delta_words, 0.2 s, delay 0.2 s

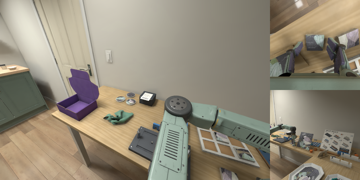R 468 495 107, 0 100 0, -60 0 80, 76. Base. Camera 526, 0 47 88, 100 0 0

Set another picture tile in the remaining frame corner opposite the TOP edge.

R down 8 tipaway 0 close 30 B500500500
